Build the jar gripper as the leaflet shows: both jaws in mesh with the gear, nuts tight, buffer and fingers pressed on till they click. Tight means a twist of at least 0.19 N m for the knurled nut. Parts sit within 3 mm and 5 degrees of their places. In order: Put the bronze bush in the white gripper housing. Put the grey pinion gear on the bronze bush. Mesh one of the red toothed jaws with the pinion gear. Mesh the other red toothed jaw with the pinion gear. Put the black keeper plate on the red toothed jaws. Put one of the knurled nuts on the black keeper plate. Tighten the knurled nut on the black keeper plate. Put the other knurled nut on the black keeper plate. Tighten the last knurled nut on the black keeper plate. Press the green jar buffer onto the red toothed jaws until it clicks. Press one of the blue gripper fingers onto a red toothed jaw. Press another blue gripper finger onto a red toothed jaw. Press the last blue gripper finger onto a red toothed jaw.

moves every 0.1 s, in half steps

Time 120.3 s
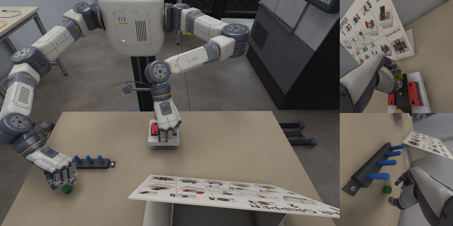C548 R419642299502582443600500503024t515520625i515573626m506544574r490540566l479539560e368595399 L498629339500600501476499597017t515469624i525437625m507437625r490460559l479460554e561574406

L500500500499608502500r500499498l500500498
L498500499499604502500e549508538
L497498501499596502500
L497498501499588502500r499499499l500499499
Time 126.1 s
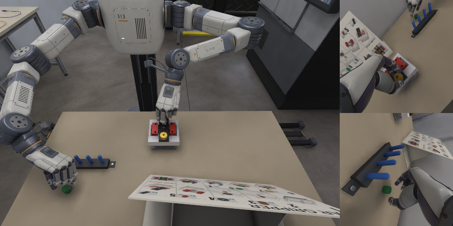C548 R419642299502582443600500503024t515520625i515573626m506544574r490540566l479539560e369593400 L497629361500600501529500596016t519469624i524437625m505439625r490460559l479460553e579573422

L497498501t498468486i497517494m501514493
Lt497465484i497519493m500516492l500499499
Lr499499499
Rt500506500i500494500 L496498502500498500500t498471488i497515494m500513494
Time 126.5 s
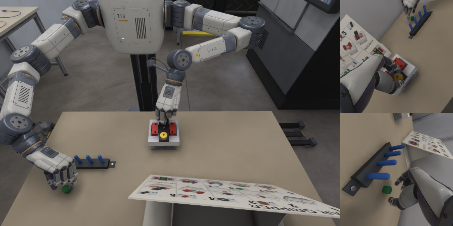C548 R419642299502582443600500503024t515520625i515573626m506544574r490540566l479539560e369594400 L497629361499600500535500594015t520469624i524438625m504439625r490459557l478459551e580573423

R499510502 L497498501500488500500t499489497i499506498m501505498r500499500
R498520503497500501500t500506500i500493500 L497498501500476500500t500501500i500499500m501499500r501501501l500501500
R498526503t500505500i500493500 L497498501500480500500t500503500i500497500m501497500
R497524501t500505500i500493500 Lt501505500i500495500m501496500
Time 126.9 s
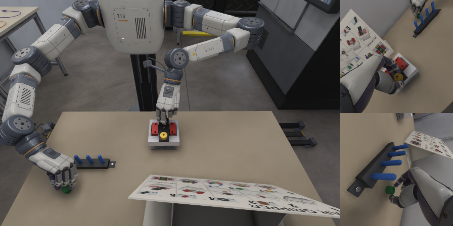C548 R418646300501582442600500503014t515526625i515566626m506544574r490540566l479539560e368595400 L497629361499600500524500597020t519471624i524436625m505437625r491459558l478460551e579573421

R500516500t500505500i501493500 Lt499507500i500492500m501492500r499500503l501501502
Rt500501499i500497499 Lt497506500i500495500m501492499r499500504l501501505
Rt501508498i501490497m500500499r500500499l500500499 Lt496503500m500494500r500501504
Rt502516495i502484494m500500497r500500497l501500497 Lm500499500r500500505
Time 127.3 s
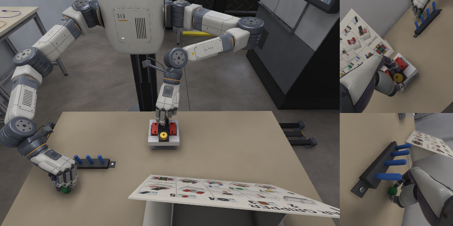C548 R418647300501582442600500503011t515527625i515562626m506544574r490540566l479539559e369597400 L497629361499600500524500597034t517478624i524429625m506428625r490460561l479461555e578573421

Rt503522493i504480492 Lr500500504l500500502
R500502500m500500497r500500497 Lt499499500l500500502
Rm500500497r500500497l501500497 Lr500500502
Ri502480493m500500497 Ll500500502
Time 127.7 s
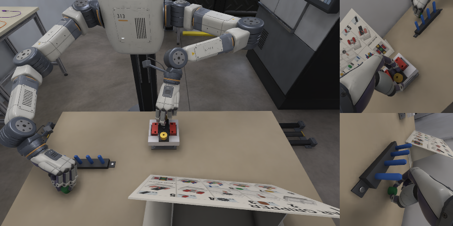C548 R418647300501581442600500503009t515529624i517561625m506544571r490540562l479539556e369597400 L497629361499600500524500597033t516477624i524429625m506429625r490460565l479461558e578573421

Rm500500497r500500497
R502490501500498500500m500500497r500500497l500500498 L500492500
R507466504500492500500 L502470501501500503500
R523444513500488500500m500500497r500501498l500501498 L512446501502500508500
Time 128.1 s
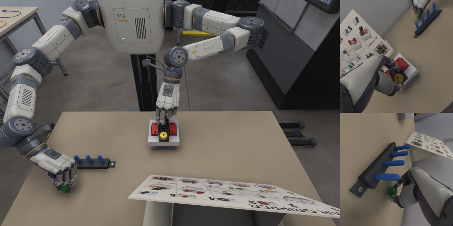C548 R419645300503582442600500505009t515529624i515561626m507544567r491540559l479539553e368596400 L497627361499600500524500597033t515477624i524429625m506429625r490460566l479461559e579572422

R546432531500482500500 L530428501505500518500
R570434547500478500500e487466498 L555426504508500527500
R584442554500478500500m500501498r499501499l500501499 L578436502508500532500
R587454557500478500500 L594454503508500532500
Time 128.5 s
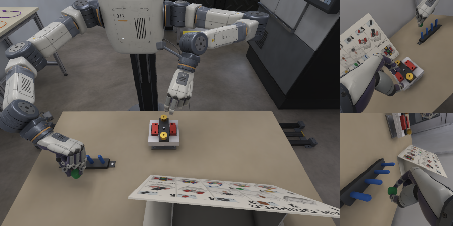C548 R432632308511581443598500519009t515529624i515561626m507544565r490541558l479540552e366589400 L506612361482598504524500597033t515477624i524429625m506429625r490460566l479461559e588570433

R591462559503478499500 L601468504509500530500
R592468560503478499500m500500499r500501499l500501499 L605478506509500530500e538510586
R594472561501480498500 L608490505506500531500e532510582
R594476561500480500500 L605500506506498531500
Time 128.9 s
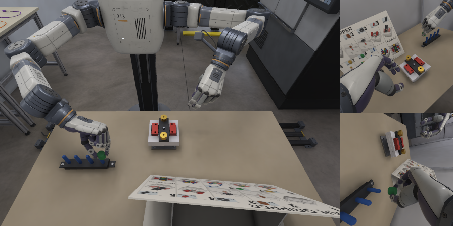C548 R451625321519582446594500533009t515529624i515561626m507545563r490542556l478542551e368587399 L527607363462592509524500597033t515477624i524429625m506429625r490460566l479461559e596573451

R596478562500480500500e529486486 L598512506507500529500
R596484562500478500500e535488485 L582518504508500524500
R596488562501478498500e540490484 L559522502507500519500
R596490562501478498500 L533518501504500512500
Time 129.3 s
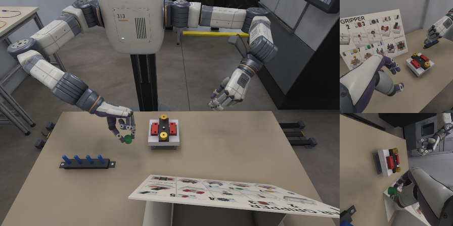C548 R468622332526582448589500545009t515529624i515561626m507545563r490542556l478542551e375585396 L542609364447584513523500597033t515477624i524429625m506429625r490460566l479461559e598575460

R594492564500478500500 L513510502
R593498563500478500500
R589506561500478500500 L500500500500500500500
R574516548500480500500
